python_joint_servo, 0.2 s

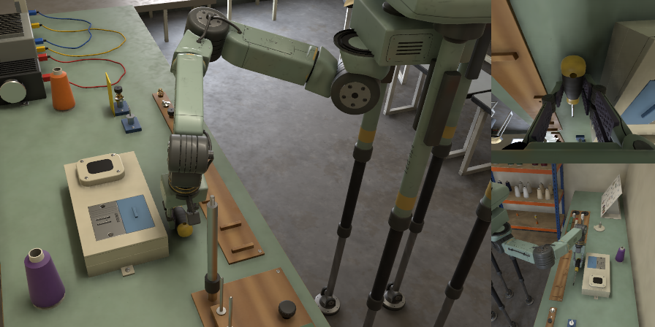R joints 21 105 -98 108 -83 98 -15, 646 171 828, 7 -35 -93, 98 18 0, 32. Torso joints 617. Base. Camera 668 1017 1626, -15 -78 -61, -99 16 4
arm.servo_j([0.364, 1.838, -1.709, 1.887, -1.454, 1.717, -0.266])
arm.gripper.move(0.032)
torso.move(0.617)
base.move(0.000, 0.000, 0.000)

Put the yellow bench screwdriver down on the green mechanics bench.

arm.gripper.move(0.030)
